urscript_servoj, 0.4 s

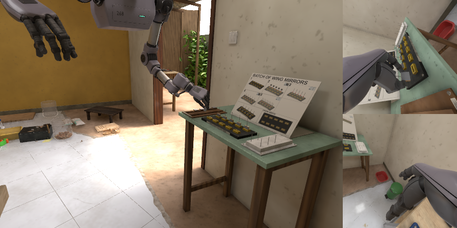R joints -25 96 92 -51 37 142, 454 -448 374, -8 16 -98, 93 37 -1, 96, tips 15 -12 123, 26 105 124, 5 106 125, -16 106 122, -40 102 103. L joints -33 2 96 -66 -24 38, 304 342 65, 18 56 -81, -98 11 -14, 10, tips 14 -29 124, 22 -63 125, 5 -45 63, -12 -42 56, -28 -40 51. Torso joints 630. Base. Camera 1041 -566 384, -72 62 -30, 65 76 1
servoj([-0.4277, 1.6791, 1.6052, -0.8949, 0.6536, 2.4782]) # right
rq_move(0) # right
set_thumb([0.015, -0.012, 0.123]) # right
set_index([0.026, 0.105, 0.124]) # right
set_middle([0.005, 0.106, 0.125]) # right
set_ring([-0.016, 0.106, 0.122]) # right
set_little([-0.040, 0.102, 0.103]) # right
servoj([-0.5730, 0.0310, 1.6678, -1.1467, -0.4256, 0.6631]) # left
rq_move(228) # left
set_thumb([0.014, -0.029, 0.124]) # left
set_index([0.022, -0.063, 0.125]) # left
set_middle([0.005, -0.045, 0.063]) # left
set_ring([-0.012, -0.042, 0.056]) # left
set_little([-0.028, -0.040, 0.051]) # left
set_torso([0.630])
set_base([0.000, 0.000, 0.0000])

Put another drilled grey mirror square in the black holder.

servoj([-0.4274, 1.6786, 1.6047, -0.8941, 0.6543, 2.4773]) # right
servoj([-0.4454, 0.0181, 1.4052, -1.8387, -0.5630, 1.1566]) # left
rq_move(255) # left
set_thumb([0.016, -0.039, 0.121]) # left
set_index([0.021, -0.054, 0.122]) # left
set_middle([0.005, -0.044, 0.063]) # left
set_ring([-0.011, -0.041, 0.057]) # left
set_little([-0.027, -0.039, 0.052]) # left
